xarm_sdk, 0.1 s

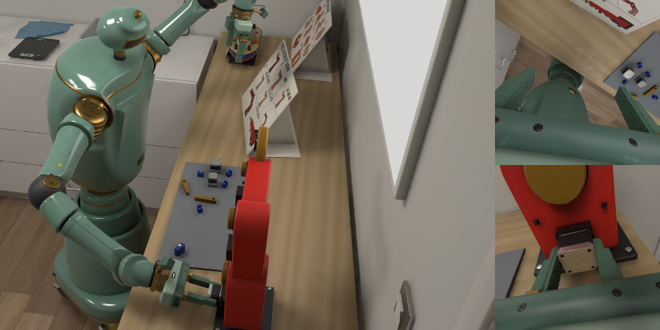R 590 -617 54, 96 11 -25, 12 -99 -1, 42. L 441 176 341, -14 -2 -99, 48 -88 -5, 110. Base. Camera 804 -1515 1128, -14 80 -59, 98 21 6
right.set_servo_cartesian([589.7, -617.2, 53.8, -178.7, -75.2, 5.4])
right.set_gripper_position(321)
left.set_servo_cartesian([441.4, 175.7, 341.3, -177.1, 7.8, 29.2])
left.set_gripper_position(850)
base.move(0.0, 0.0, 0.0)

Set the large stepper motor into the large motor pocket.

right.set_servo_cartesian([587.4, -616.6, 54.4, -178.8, -75.7, 5.5])
right.set_gripper_position(243)
left.set_servo_cartesian([440.3, 176.2, 341.6, -177.2, 7.7, 29.2])
base.move(-0.2, 0.1, -0.1)
